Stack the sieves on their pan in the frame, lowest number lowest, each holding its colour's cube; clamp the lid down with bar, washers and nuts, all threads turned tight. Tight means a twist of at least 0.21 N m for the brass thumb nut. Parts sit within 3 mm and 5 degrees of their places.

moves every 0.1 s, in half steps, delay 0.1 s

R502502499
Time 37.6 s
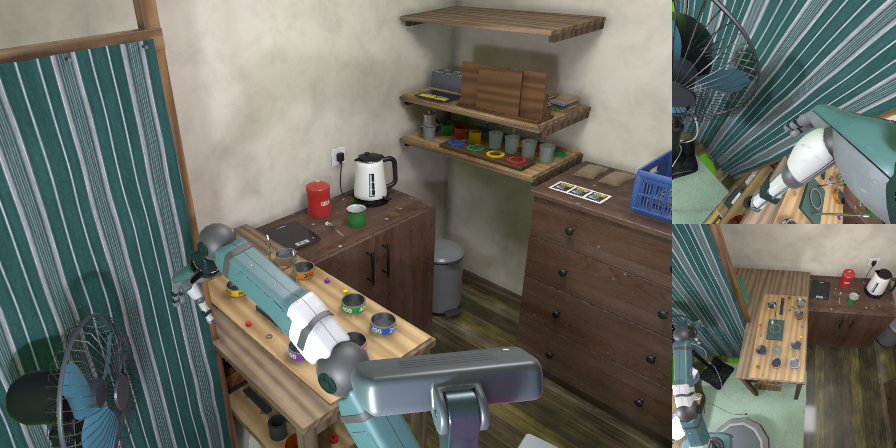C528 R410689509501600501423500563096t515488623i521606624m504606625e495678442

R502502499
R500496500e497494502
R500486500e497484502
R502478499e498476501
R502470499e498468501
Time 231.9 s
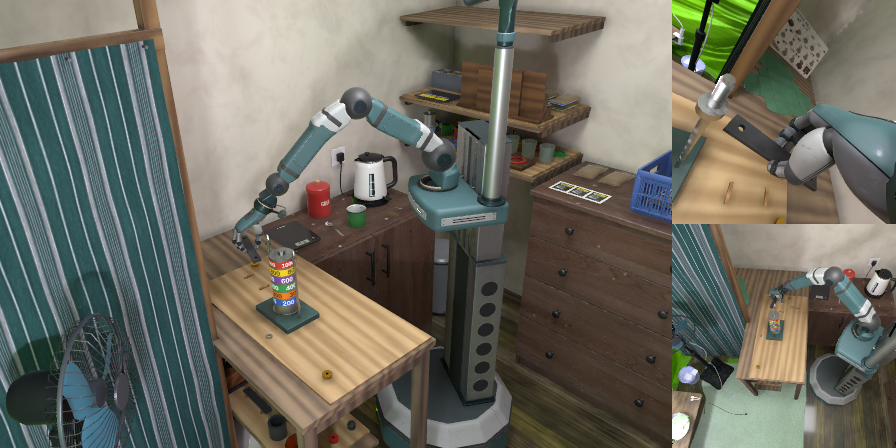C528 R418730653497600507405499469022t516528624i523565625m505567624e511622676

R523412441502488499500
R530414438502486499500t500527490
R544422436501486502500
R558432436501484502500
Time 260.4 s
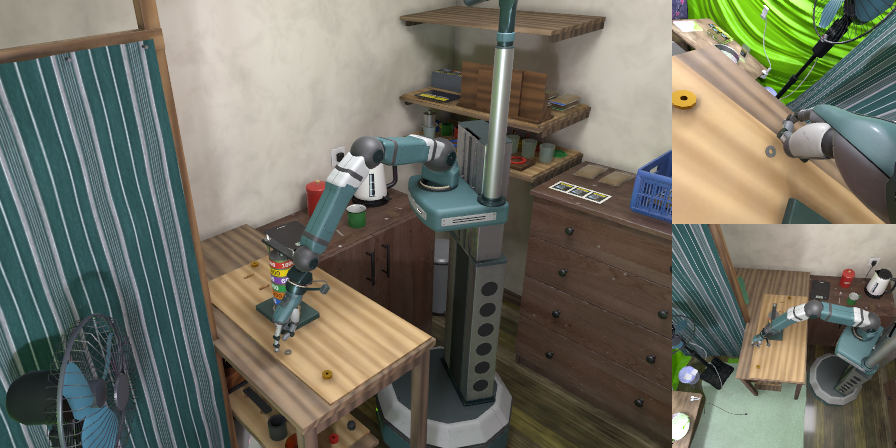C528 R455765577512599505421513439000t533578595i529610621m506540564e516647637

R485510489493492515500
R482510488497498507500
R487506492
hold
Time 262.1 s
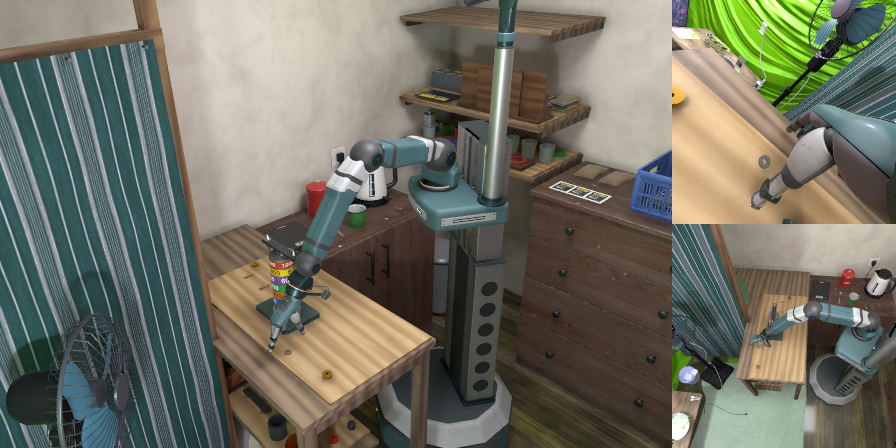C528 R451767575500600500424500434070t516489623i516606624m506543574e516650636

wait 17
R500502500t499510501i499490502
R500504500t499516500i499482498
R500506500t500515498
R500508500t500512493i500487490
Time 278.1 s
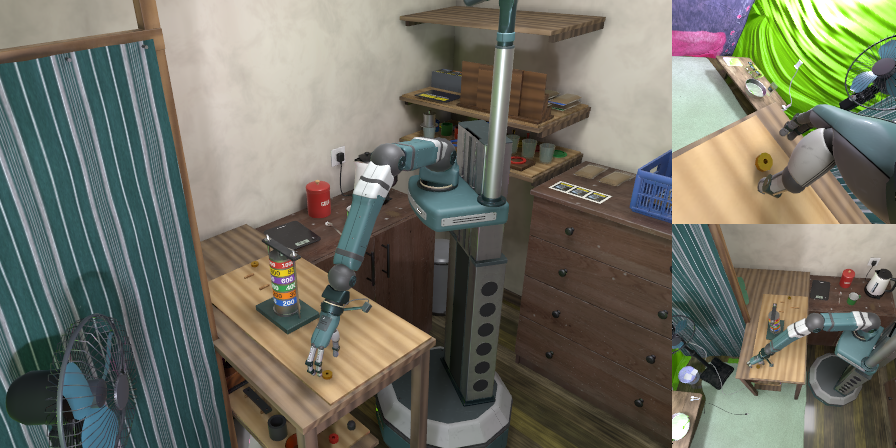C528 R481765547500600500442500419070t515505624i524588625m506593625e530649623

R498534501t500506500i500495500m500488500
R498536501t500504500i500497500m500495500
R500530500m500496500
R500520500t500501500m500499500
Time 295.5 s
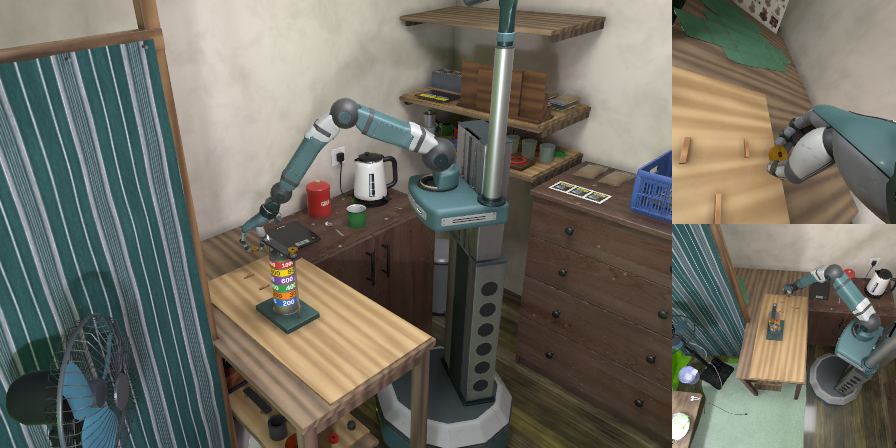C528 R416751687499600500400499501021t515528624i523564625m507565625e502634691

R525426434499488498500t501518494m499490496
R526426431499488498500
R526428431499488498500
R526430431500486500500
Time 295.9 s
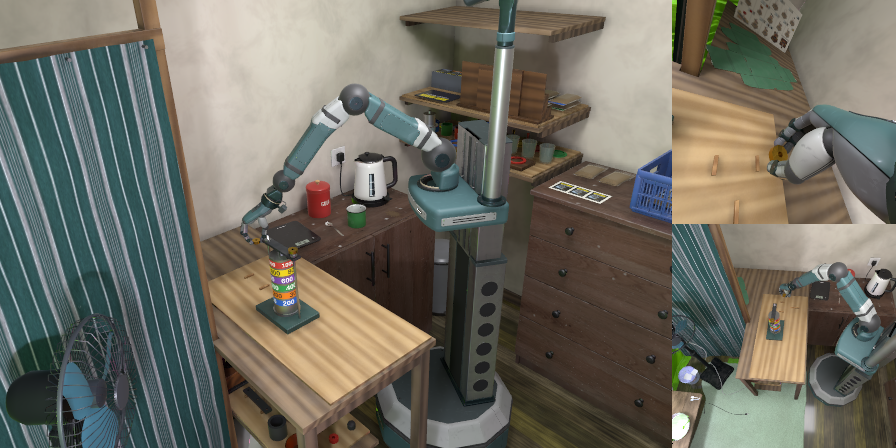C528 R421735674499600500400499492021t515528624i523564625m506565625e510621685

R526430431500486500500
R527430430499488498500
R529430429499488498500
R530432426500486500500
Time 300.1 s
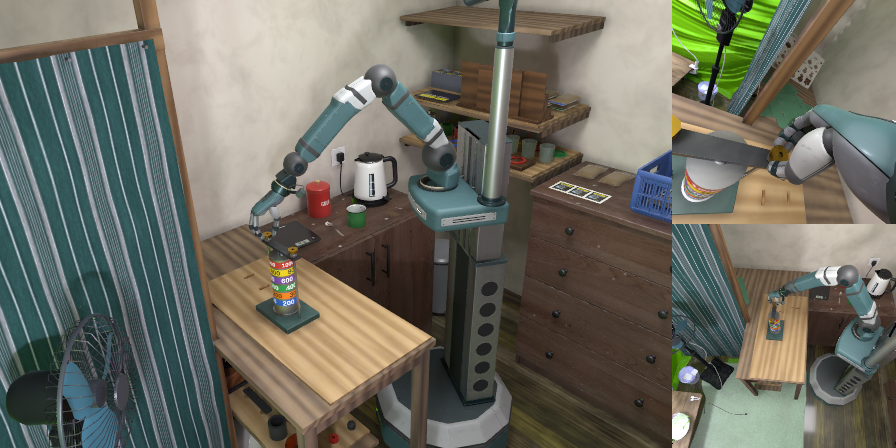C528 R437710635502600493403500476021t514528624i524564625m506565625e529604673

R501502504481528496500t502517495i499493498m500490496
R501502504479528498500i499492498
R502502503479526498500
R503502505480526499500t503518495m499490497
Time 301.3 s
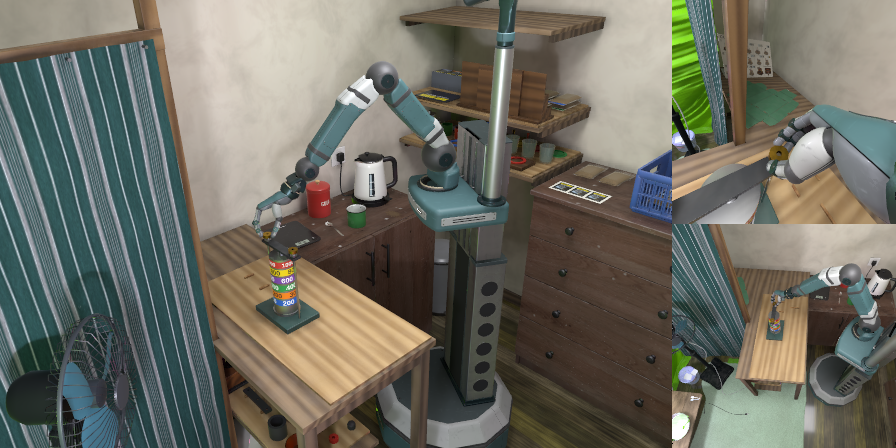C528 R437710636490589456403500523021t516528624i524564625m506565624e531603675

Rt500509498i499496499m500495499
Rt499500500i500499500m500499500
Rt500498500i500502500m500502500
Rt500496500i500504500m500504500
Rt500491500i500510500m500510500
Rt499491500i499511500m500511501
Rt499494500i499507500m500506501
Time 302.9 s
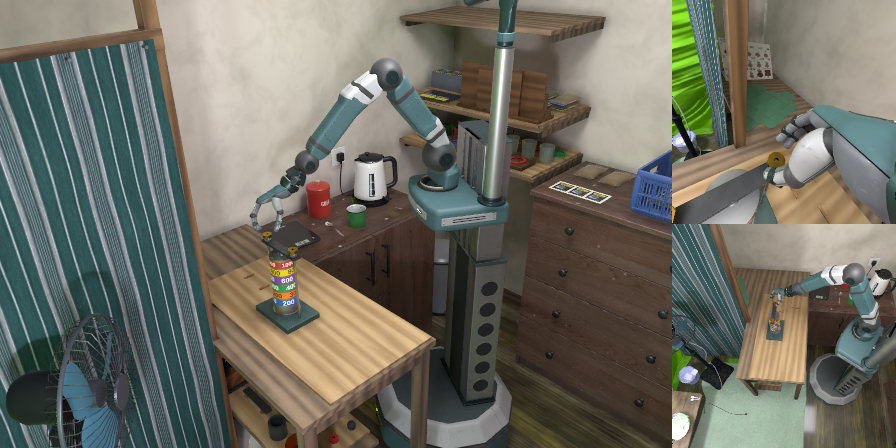C528 R437703636490589456403500523042t515518624i524575626m506576625e534601676

hold
hold
Rt504502500i500504500m500501500
Rt529517498i501522498m500513503
Rt549538485i502542491m500538501
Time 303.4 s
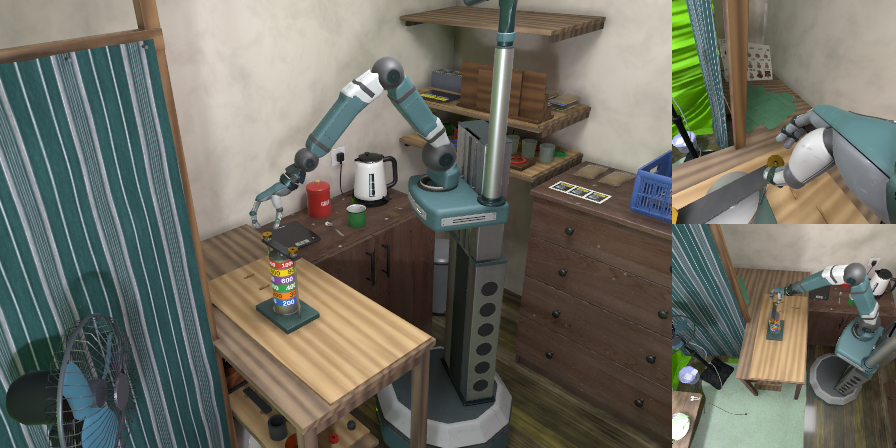C528 R437703636490589456403500523042t516519624i524576626m506576625e535600676

Rt548557468i503556478m499559490
Rt521565456i501543477m498556481
Rt493553461i500523484m498540477
Rt484533476i500509492m499519484
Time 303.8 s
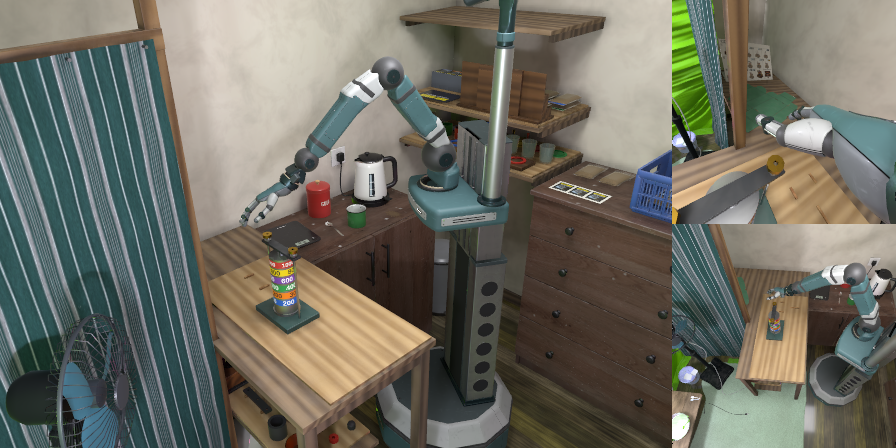C528 R437703636490589456403500523045t572572597i526632608m506632620e535600676

Rt489513491i500502499m500506493
Rt495499504i501493506m500476515
Rt494488514i503486512m500420517
Rt485482518i503477516m501394478
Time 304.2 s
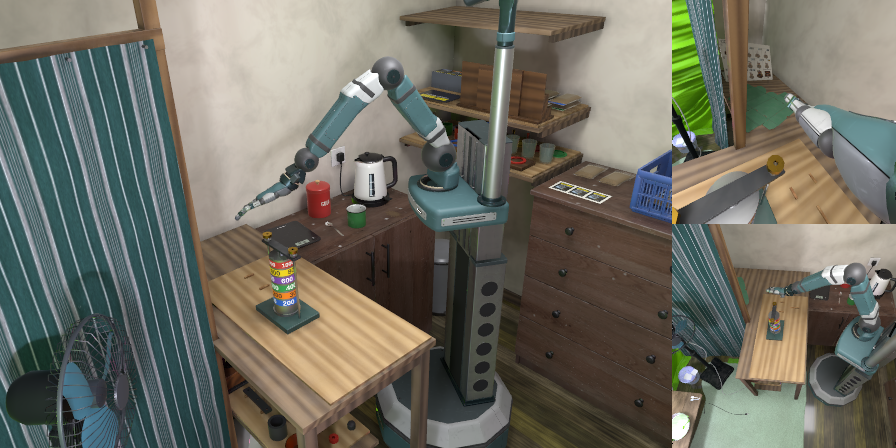C528 R437703636490589456403500523026t558603574i526640601m505650605e535600676

Rt475481515i502479513m501419443
Ri501487507
Rt485495502i500493503m500496472
Rt490495499i500497501m500500492
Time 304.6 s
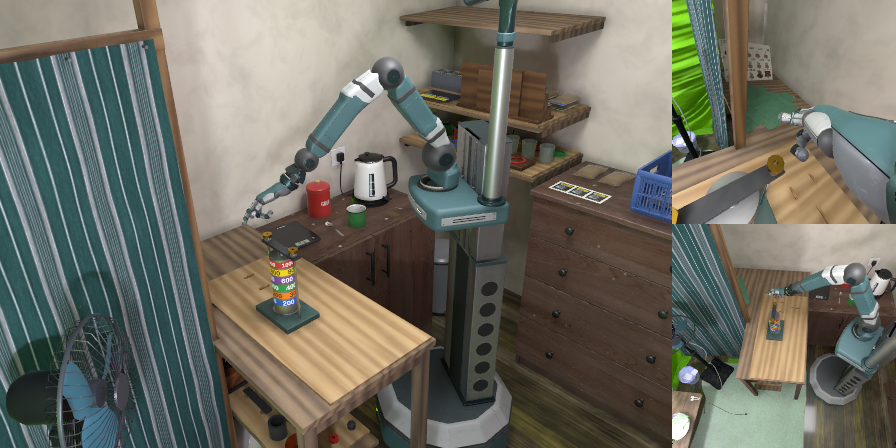C528 R437703636490589456403500523000t544585595i529614620m506540572e535600676

Rt495493496i499497502m500500497
R503502505502500499500t498489499
R511506512504498499500t499494501
R514508517512492499500i500499500
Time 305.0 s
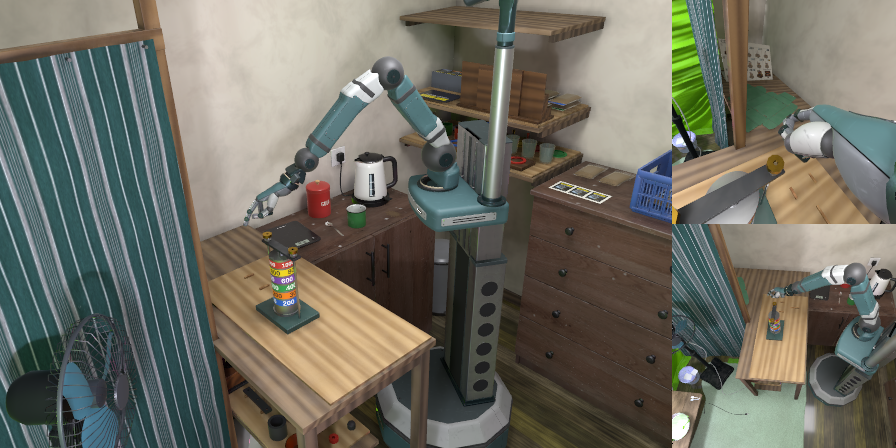C528 R437703636490589456403500523000t534582594i529611621m505540564e535600676

R513508513519482499500
R511506509525476497500t500499500
R509506506527472496500
R507506507525472495500
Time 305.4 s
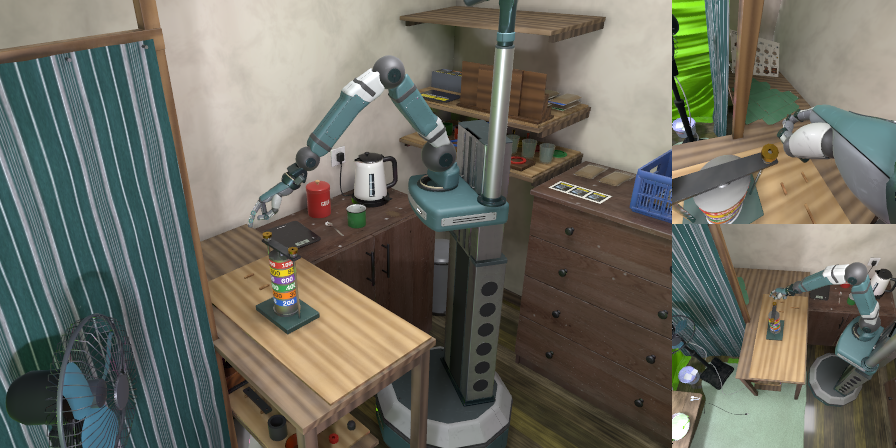C528 R440705639495594467401499511000t533578595i529610621m505540564e536599677

R509506506525472495500
R509506506524472496500
R508506504524470496500
R507506503522470497500
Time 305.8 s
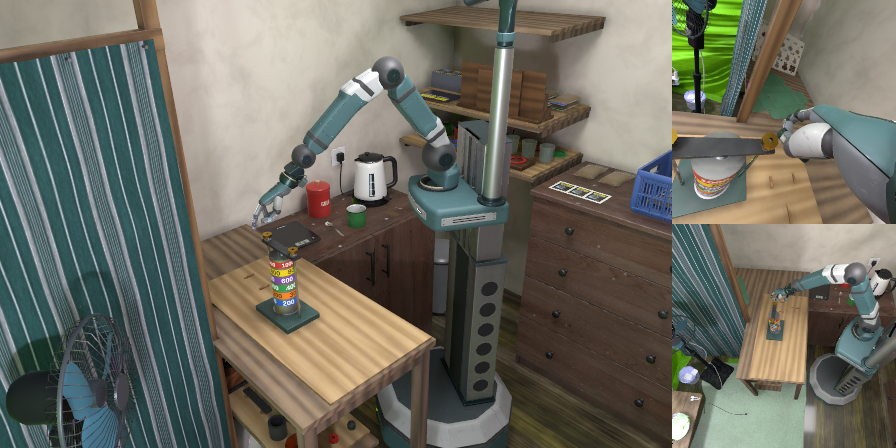C528 R442706641504599484400502491000t533578595i529610621m505540564e535600677

R507508503521472495500
R506510501517478496500
R506514498511486498500
R505512497504492499500
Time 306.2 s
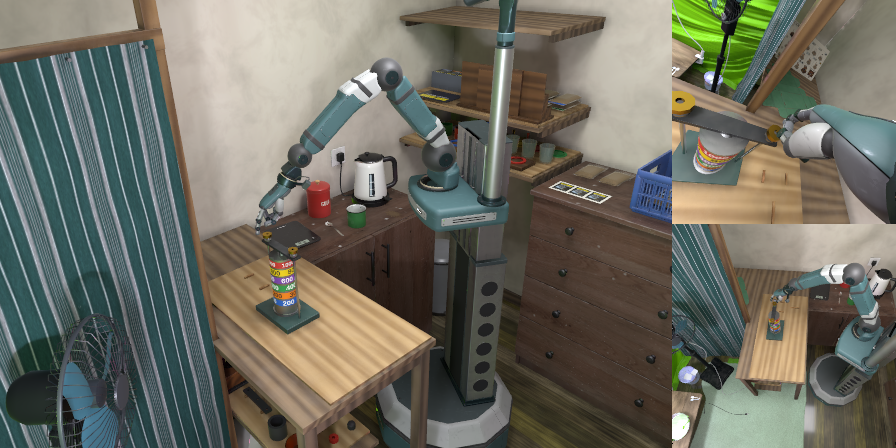C528 R444708643508600500404508472000t533578595i529610621m505540564e534601676

hold
hold
hold
R507500514500502500500
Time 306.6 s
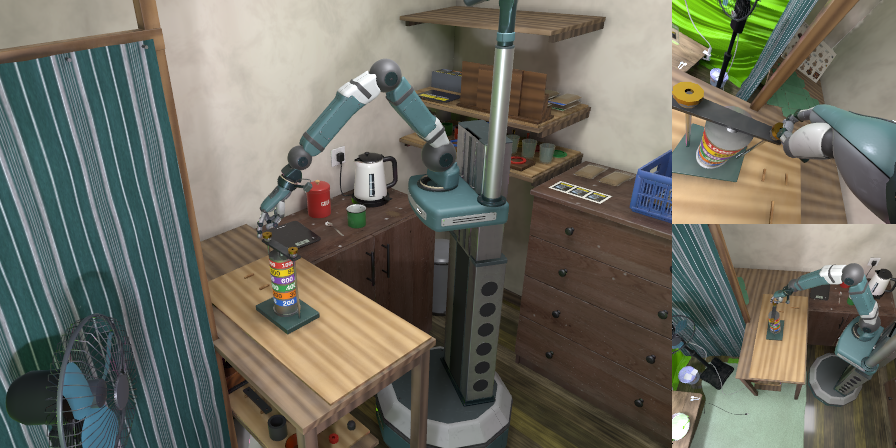C528 R444709642509600503405509469000t533578595i529610621m505540564e533601675

R516500528500504500500
R524500532500506500500
R525500526
R529500514i500497501
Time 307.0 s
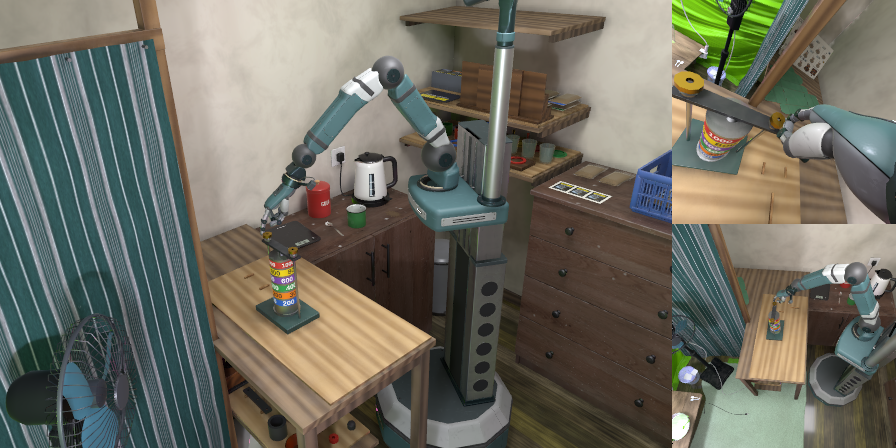C528 R448709647509600502404509472000t533578595i528613620m505540564e535600677

R532500500500498500500
R528500488500496500500
R521500478500494500500
R513500469500492500500
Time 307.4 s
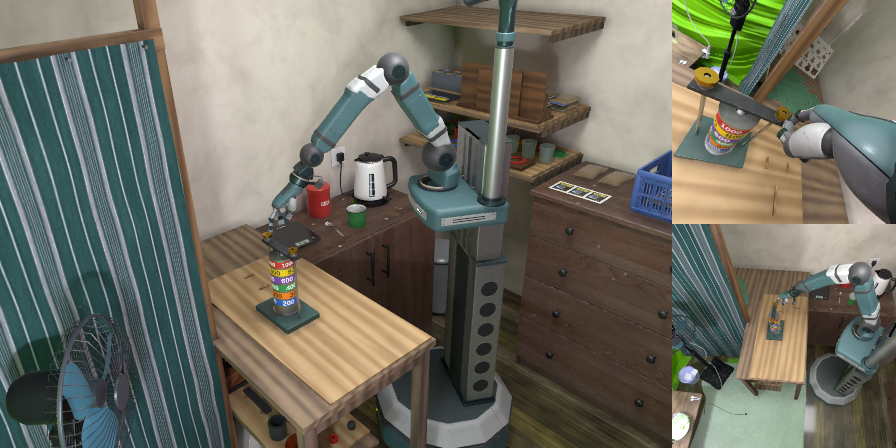C528 R453709647508600502405509471000t533578595i526609621m505540564e539597678

R501500463502492499500i504501500
R488502465502494499500i504502500
R477500470500496500500i504504499
R469502483i503508497
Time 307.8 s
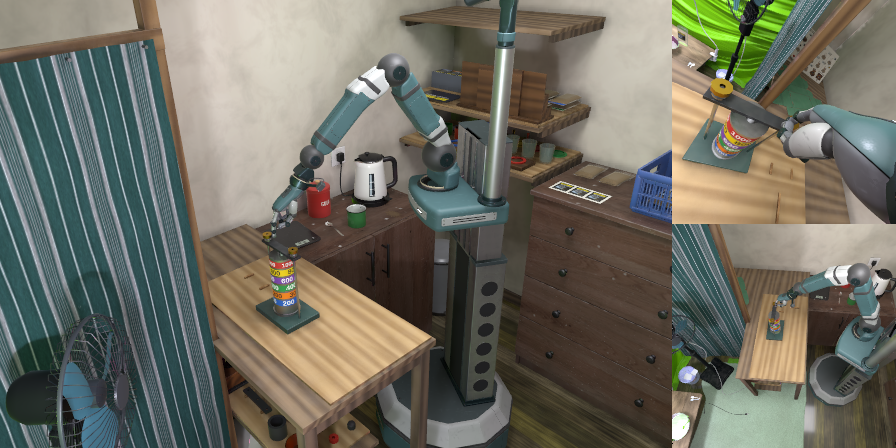C528 R453709641509600503406509467000t533578595i529604624m505540564e539598676

R465500495500502500500
R468500510500504500500i500505498
R474498523500506500500i500505498
R485500532498508501500
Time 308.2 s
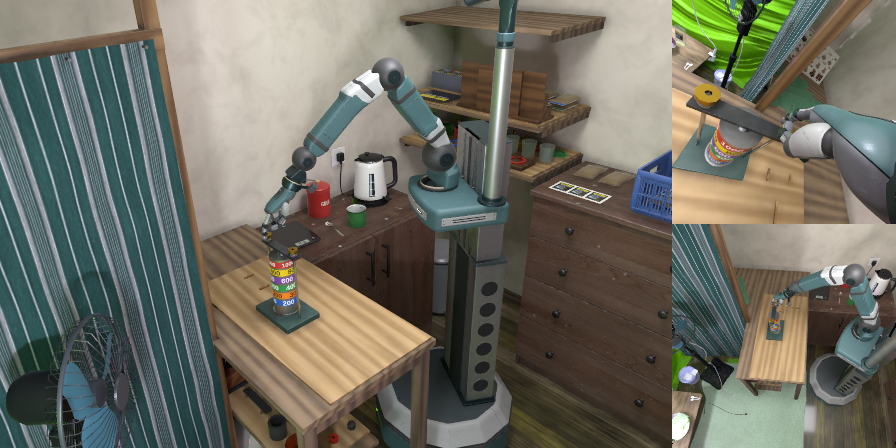C528 R447710641509600503406509467000t533578595i533610621m505540564e535600675

R496500537498508501500
R511500534500506500500i497499501
R520500530i496498501
R529500517i496497501
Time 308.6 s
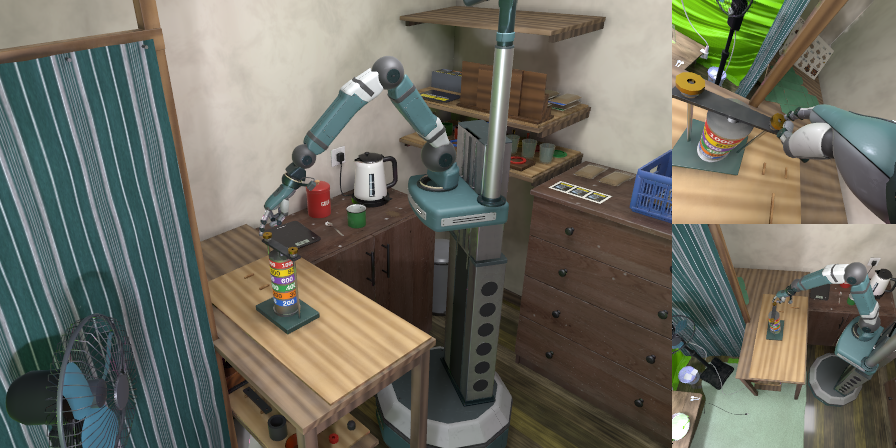C528 R448710647509600502405509471000t533578595i532618618m505540564e535600677

R532500505500498500500i497496502
R530500491500496500500i498495502
R524500479500494500500i500494503
R515502468500492500500i501493503
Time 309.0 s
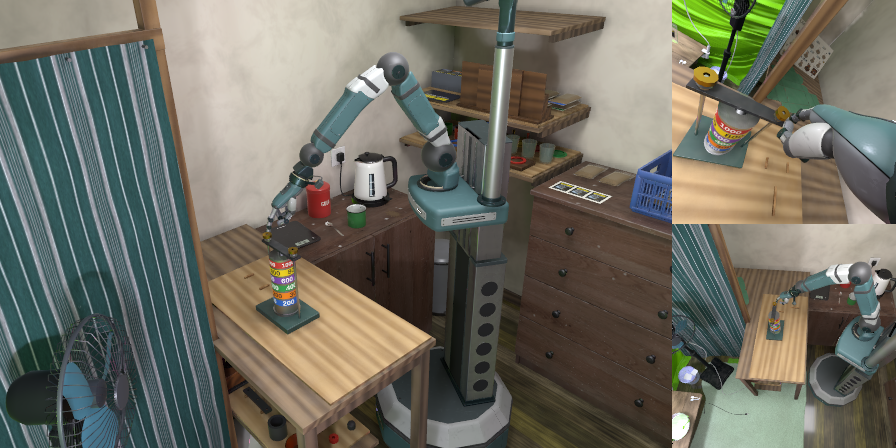C528 R453709648508600502405508471000t533578595i524615619m505540564e539597678

R504502461502492499500i503493503
R490504461502492499500i504496501
R477502467i504500500
R470500482i504501500
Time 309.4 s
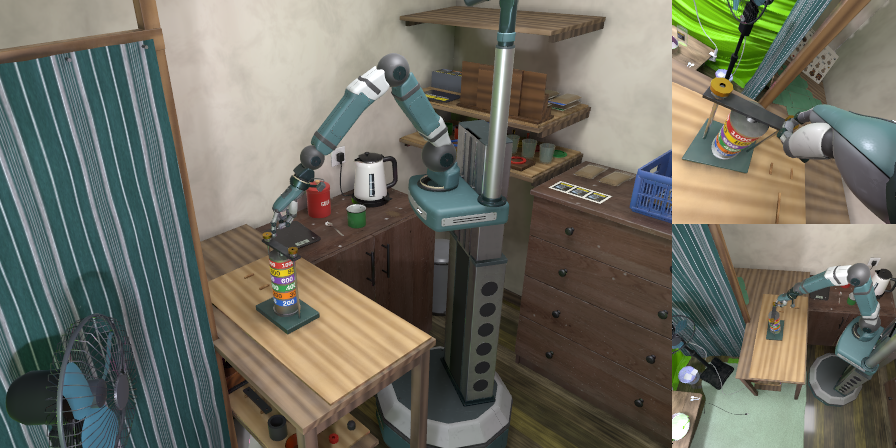C528 R454710642508600503406509467000t533578595i524602624m505540564e539598676

R464500493500502500500i504504499
R467500508500504500500i503506498
R471500522500506500500i501509498
R481500535500508500500i498511497
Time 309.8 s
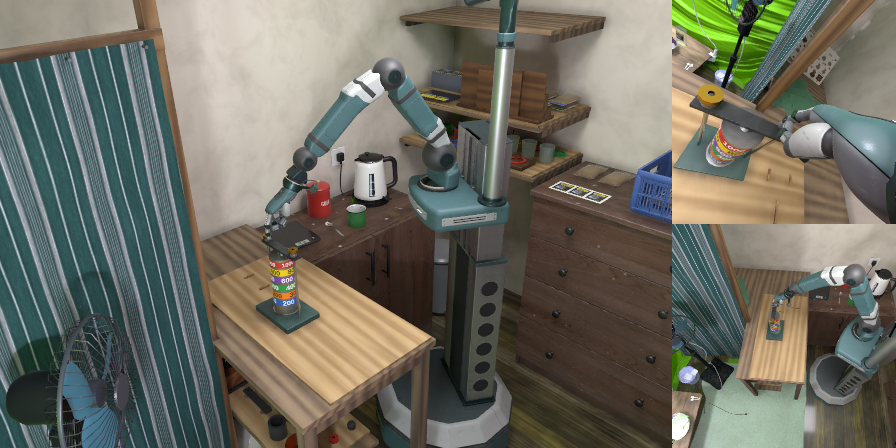C528 R448710640508600503406509467000t533578595i534600624m505540564e535600675

R492500544500510500500i496509497
R508500543i494505498
R521500534500506500500i495501500
R529500517500502500500i496499500
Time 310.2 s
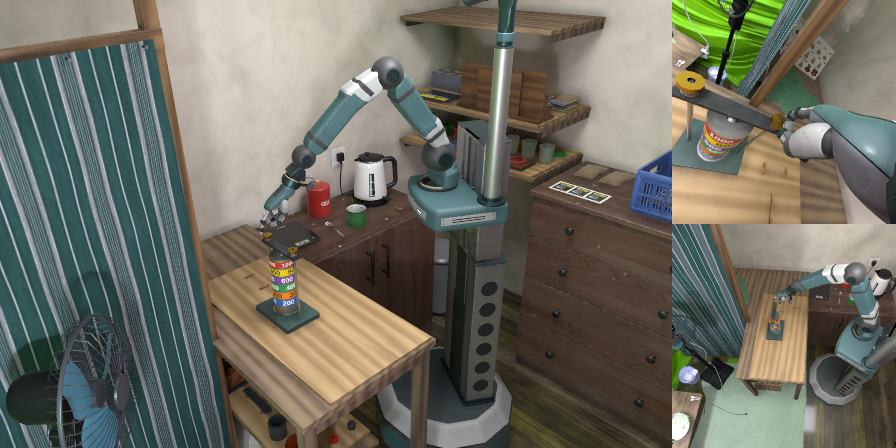C528 R448710647508600503405509471000t533578595i531617618m505540564e535600677

R531502503i497498501
R528502491500496500500i499497501
R522500480500494500500i500495503
R513500469500492500500i503494503
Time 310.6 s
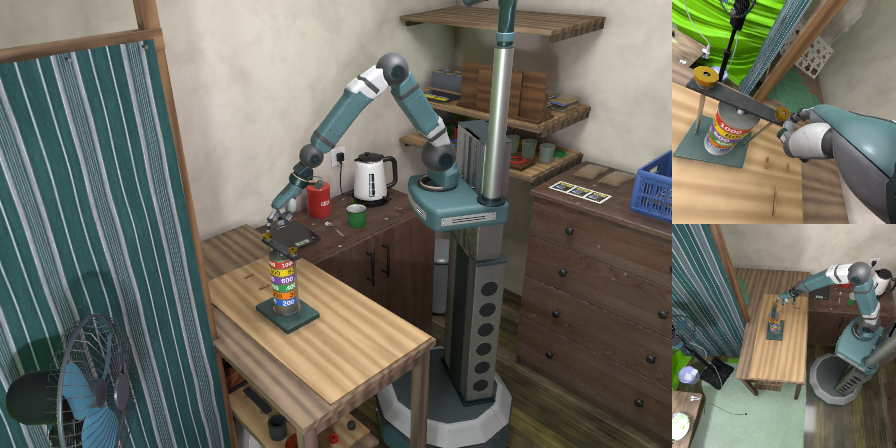C528 R453710648508600502405509471000t533578595i525618618m505540564e539597678

R506500459502492499500i506494503
R494502456502492499500i509494503
R479504459502492499500i509499501
R469504475502496499500i505501500
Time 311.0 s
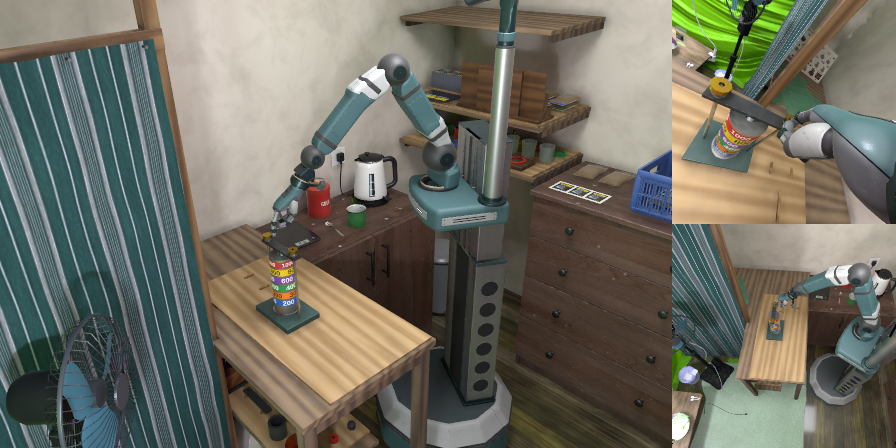C528 R454710642508600502406509467000t533578595i526601624m505540564e539598676

R464502493500500500500i504504499
R468500510500504500500i501505498
R474498518500506500500i501506498
R480500521i497506498
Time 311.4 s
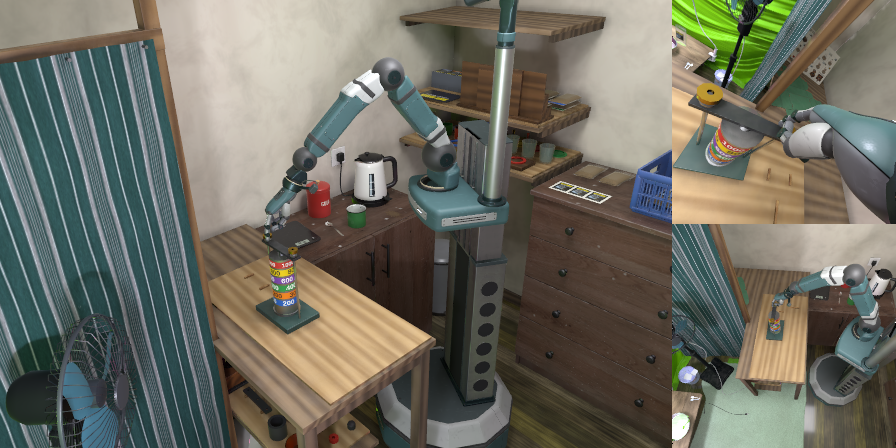C528 R448710640509600503406509467000t533578595i534604623m505540564e535600675

Ri496505498
Ri495504498
Ri495502499
R499498503i496500500
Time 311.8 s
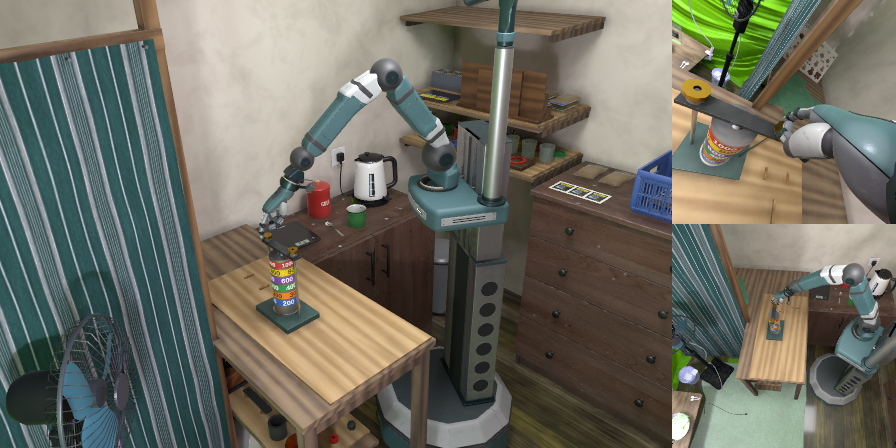C528 R446710642509600503406509468000t533578595i533612620m505540564e534601675

R499498506i496500500
R501500516500504500500
R504500527500506500500
R512500528i499499501
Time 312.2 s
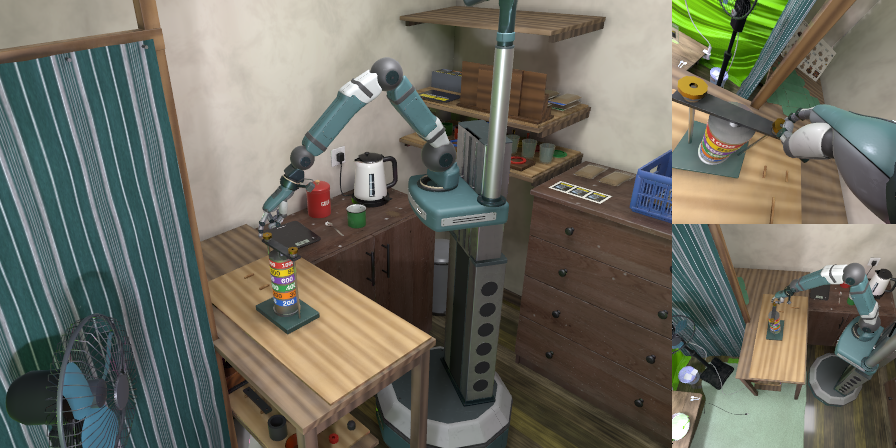C528 R446710644509600503405509470000t533578595i528614619m505540564e534600676

R520500522500504500500
R526500514i501496502
R529500504500498500500
R528500491500496500500i502496502
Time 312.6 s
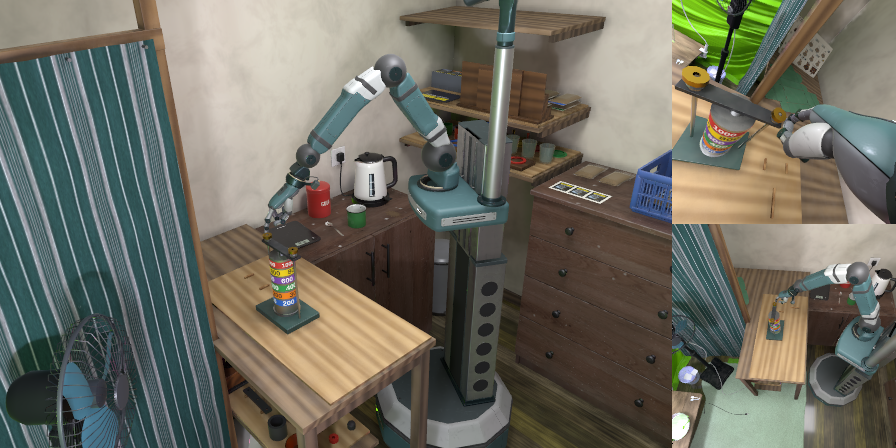C528 R451710648509600502404509472000t533578595i528612621m505540564e537598678

R521500478500494500500i501498501
R513500469500492500500i503499500
R502502464502492499500
R488502465500494500500i504502499
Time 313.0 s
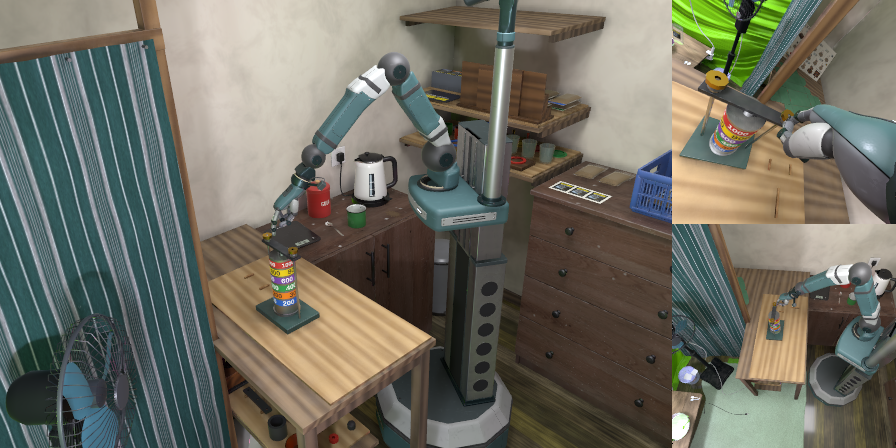C528 R454710645508600503406509468000t533578595i527606623m505540564e539597677

R478500471500496500500i503504498
R469500483i503507498
R465500495500502500500i501506498
R468500510500504500500i500507498
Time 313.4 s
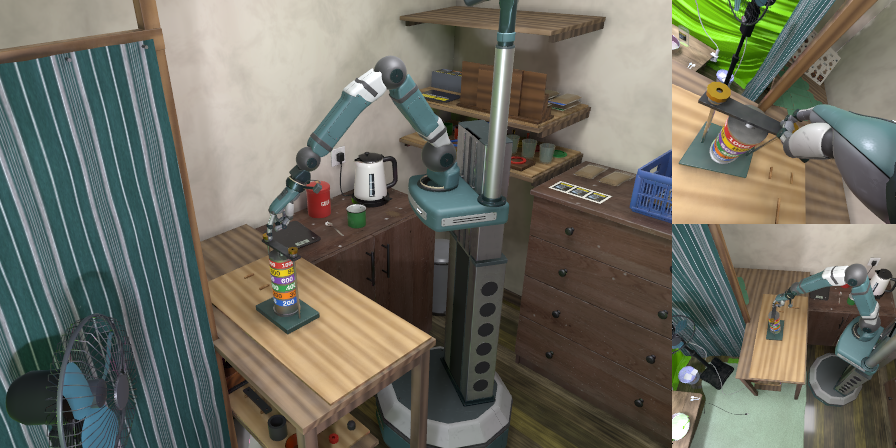C528 R451710640509600503406509466000t533578595i531605623m505540564e536599675

R475500520500506500500i499506498
R484500519i499505498
Ri498502499
Ri497500500
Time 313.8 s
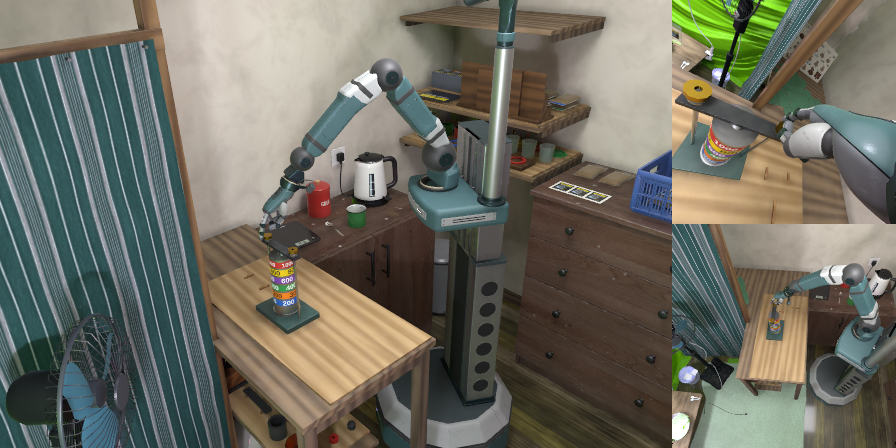C528 R446710642509600503406509468000t533578595i532614620m505540564e534601675

Ri497497501
Ri497496502
R499500506500502500500i499497501
R501500512i499497501
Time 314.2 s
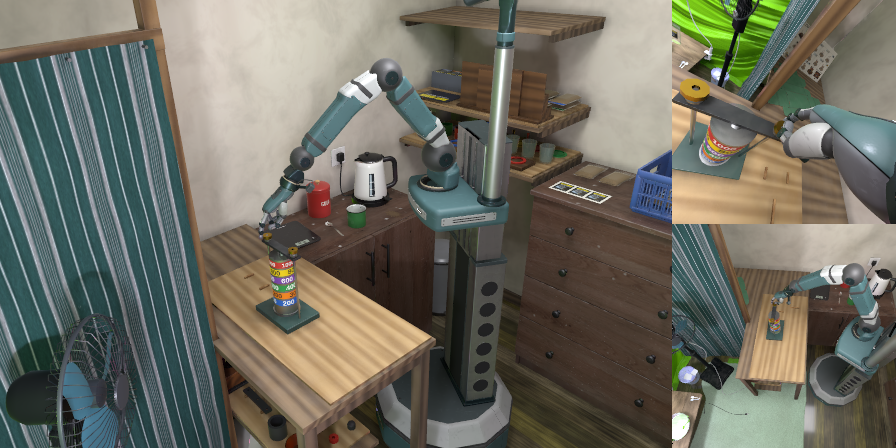C528 R446710643509600503405509469000t533578595i529613620m505540564e534601676

R502500513500502500500i499496502
R505500514500502500500
R505500514
R507500514500502500500i498494502
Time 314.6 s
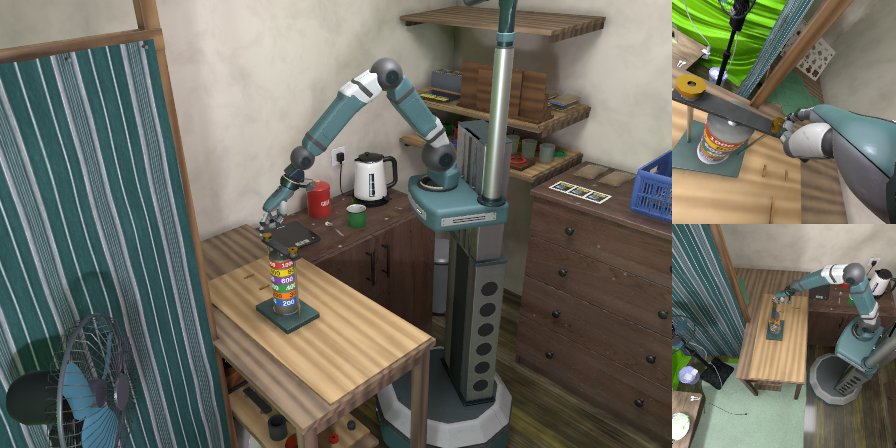C528 R446710644509600503405509470000t533578595i530613620m505540564e534600676

R509502513500502500500
R510502510500502500500i499494502
R511500509i500494502
R513500508i500494502
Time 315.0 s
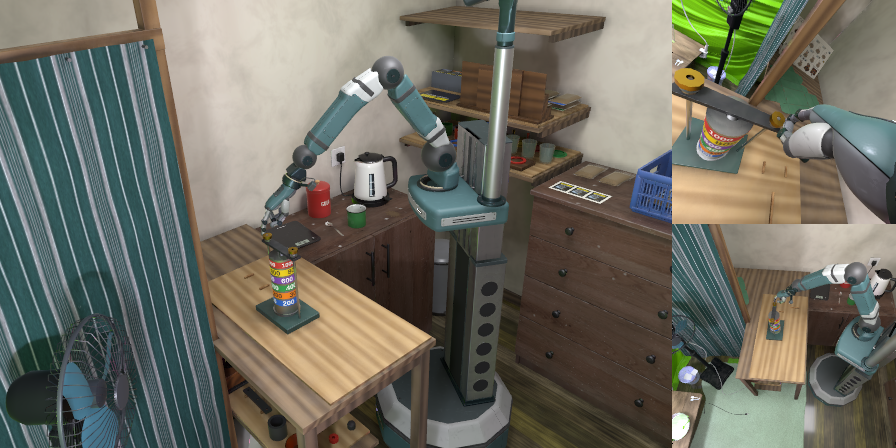C528 R448710647508600502405509472000t533578595i528611621m505540564e535600677

R512500504i501495502
R511500502i501500500
R513500501i501503499
R512500499i501504499
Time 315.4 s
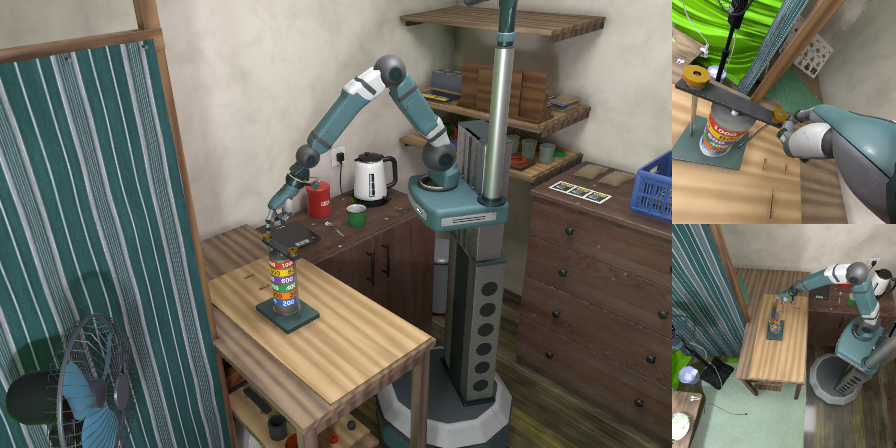C528 R450710648509600503405509472000t533578595i528606623m505540564e537599678

R512498497i501504499
R511500495500498500500i502503499
R512500492
R511500488500496500500i503501499
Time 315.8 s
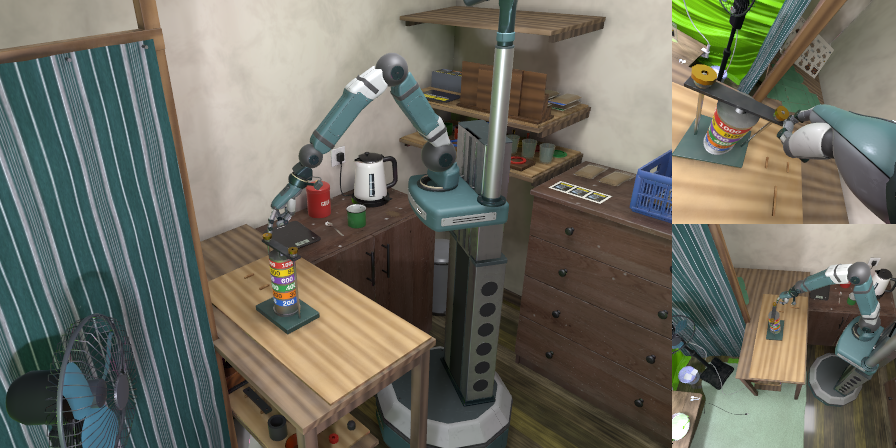C528 R452710648509600502405509471000t533578595i527611621m505540564e538598678

R510500486
R508500483500496500500i504501499
R506500481500496500500i505502499
R504500481
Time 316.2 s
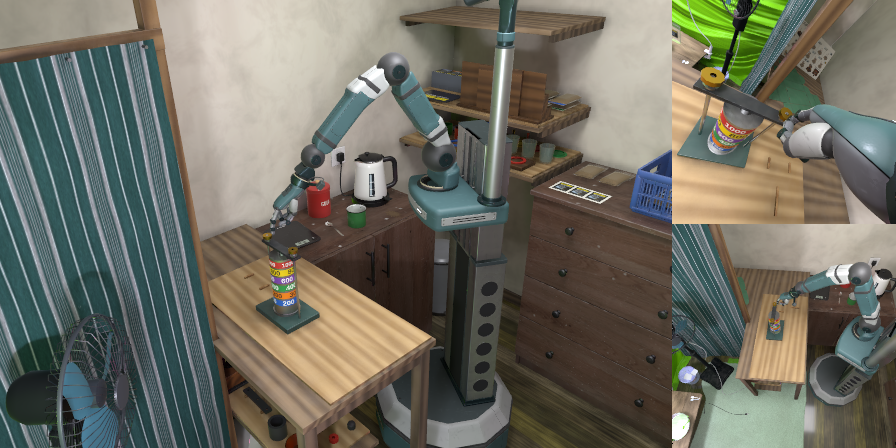C528 R454710646508600502405509470000t533578595i527608622m505540564e539597678

R501502480500496500500i505503499
R498500482500496500500i504504498
R496500483500496500500i503506498
R494500485
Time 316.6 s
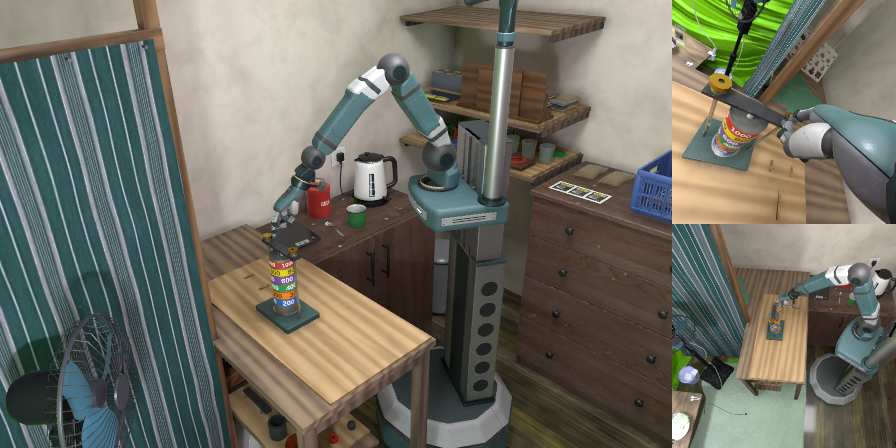C528 R455710644508600502406509468000t533578595i530606622m505540564e539598677

R493500486500498500500i501507497
R489500488500498500500i501507497
R487500492i500505498
R488500494i499504499
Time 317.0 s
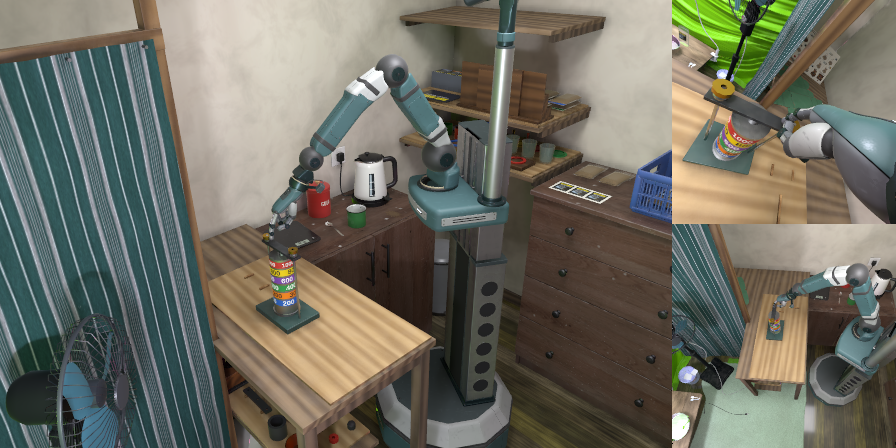C528 R453710641509600503406509466000t533578595i532612620m505540564e538598676

R489500495i498501500
R489500498i497499500
R488500501i497500500
R487500502i497499501
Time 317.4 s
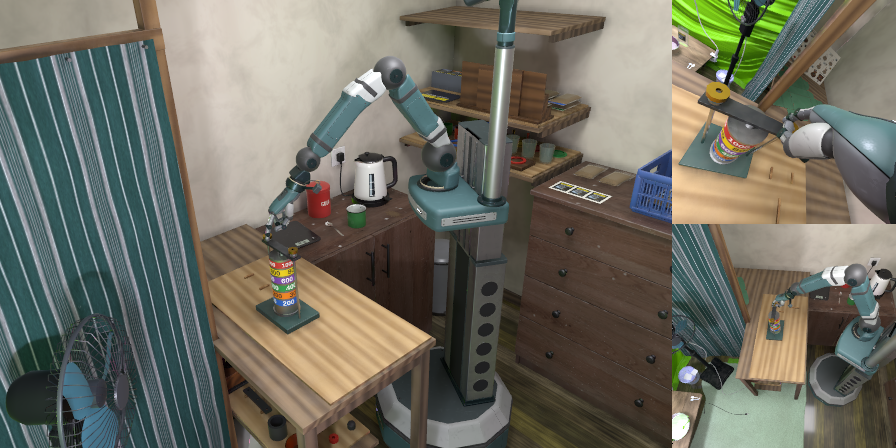C528 R451710640509600503406509466000t533578595i531612620m505540564e536599675

R486500505i496500501
R488500508500502500500i497497501
R488500508i497499500
R490500510500504500500i497499500
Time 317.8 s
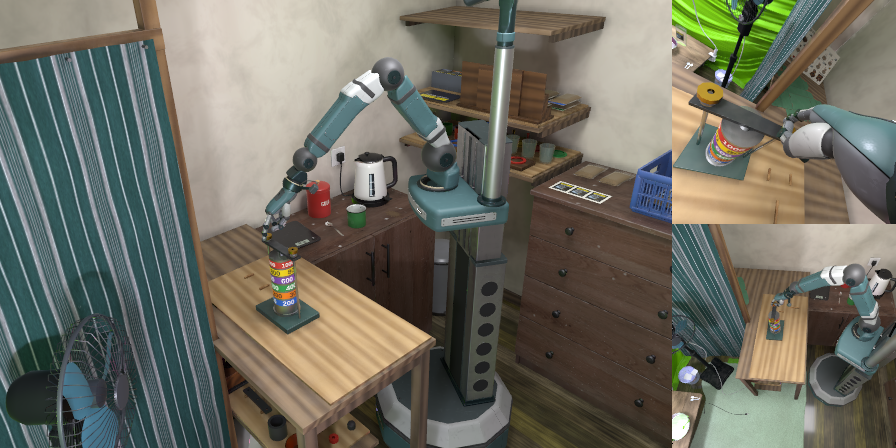C528 R449710640508600503406509467000t533578595i530613621m505540564e535600675

R490500514i497497501
R492500517500504500500
R494500516i497495502
R497500517500504500500
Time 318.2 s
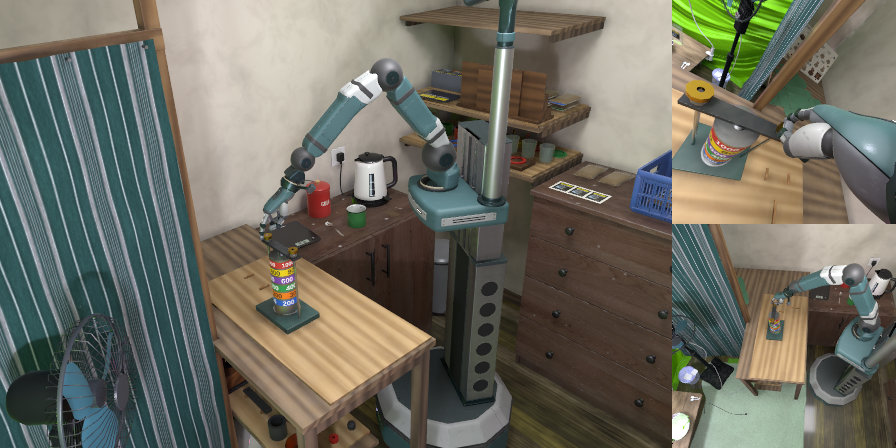C528 R447710642509600503406509468000t533578595i529613620m505540564e534601675

R500500517i498494502
R502500518500504500500
R504500517i499494503
R507500514i499494503
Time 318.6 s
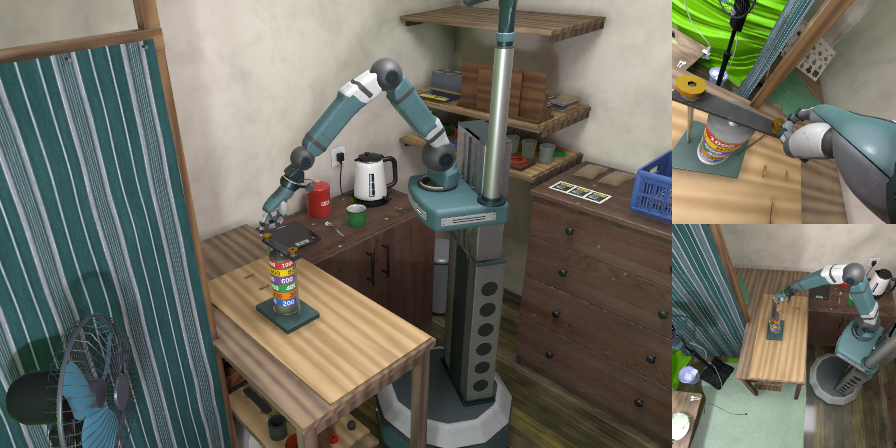C528 R446710644509600503405509470000t533578595i528612620m505540564e534600676

R509500513500502500500i500493503
R509502513i500494502
R511502509
R513500508i501496501
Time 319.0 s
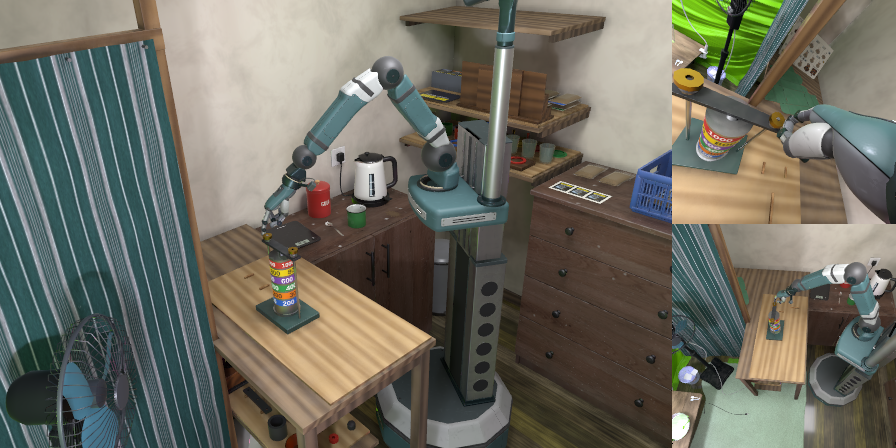C528 R447710647508600502405509471000t533578595i527608622m505540564e535600677

R513498505500500500500i502497501
R512500504i502498500
R511502502i501500500
R512500499i501501499
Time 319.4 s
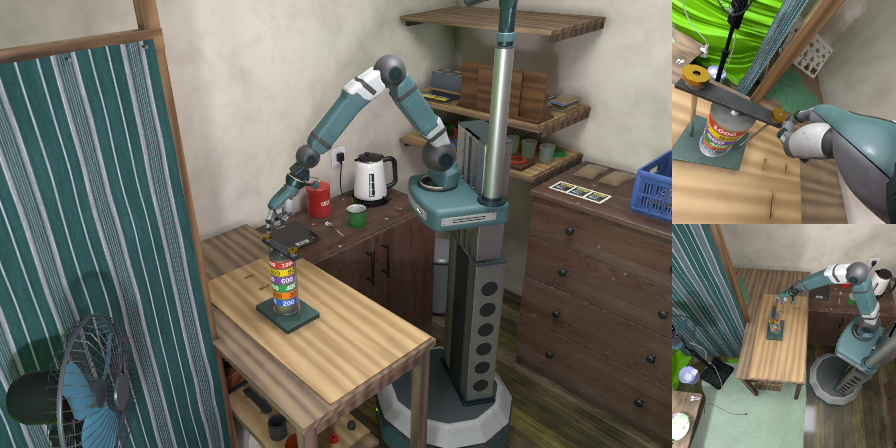C528 R450710648508600502405509472000t533578595i528605623m505540564e537599678

R512498497i500504499
R511500495500498500500i501504499
R513500494i502503499
R510500490500498500500i502503499
